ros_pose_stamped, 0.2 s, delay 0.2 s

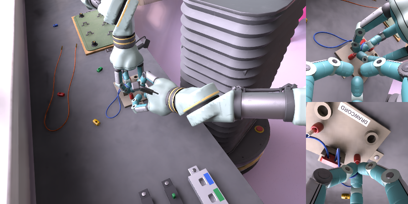R 471 -115 55, 12 3 -99, 39 92 7, 0, tips 0 -7 147, 7 5 147, -8 4 147. L 482 -49 81, -5 -88 -47, -37 -42 83, 12, tips 0 14 132, 12 -7 132, -13 -7 133. Base. Camera 753 303 527, -44 -50 -74, -68 73 -8
right_pose: {position: {x: 0.4713, y: -0.1152, z: 0.0550}, orientation: {x: 0.199, y: 0.978, z: 0.026, w: 0.058}}
right_gripper: {position: 0.0000}
right_thumb: {thumb_x: 0.0000, thumb_y: -0.0066, thumb_z: 0.1465}
right_index: {index_x: 0.0065, index_y: 0.0049, index_z: 0.1470}
right_middle: {middle_x: -0.0080, middle_y: 0.0039, middle_z: 0.1466}
left_pose: {position: {x: 0.4819, y: -0.0486, z: 0.0813}, orientation: {x: 0.839, y: -0.174, z: 0.075, w: 0.510}}
left_gripper: {position: 0.0124}
left_thumb: {thumb_x: 0.0000, thumb_y: 0.0141, thumb_z: 0.1324}
left_index: {index_x: 0.0125, index_y: -0.0069, index_z: 0.1325}
left_middle: {middle_x: -0.0125, middle_y: -0.0068, middle_z: 0.1325}
base: {forward: 0.0000, left: 0.0000, turn_left: 0.000}

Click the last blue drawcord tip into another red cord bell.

right_pose: {position: {x: 0.4712, y: -0.1152, z: 0.0550}, orientation: {x: 0.199, y: 0.978, z: 0.027, w: 0.058}}
right_gripper: {position: 0.0142}
right_thumb: {thumb_x: 0.0000, thumb_y: -0.0160, thumb_z: 0.1470}
right_index: {index_x: 0.0128, index_y: 0.0069, index_z: 0.1470}
right_middle: {middle_x: -0.0135, middle_y: 0.0082, middle_z: 0.1468}
left_gripper: {position: 0.0127}
left_thumb: {thumb_x: 0.0000, thumb_y: 0.0142, thumb_z: 0.1324}
left_index: {index_x: 0.0130, index_y: -0.0073, index_z: 0.1326}
left_middle: {middle_x: -0.0129, middle_y: -0.0066, middle_z: 0.1326}
base: {forward: 0.0001, left: 0.0002, turn_left: 0.000}
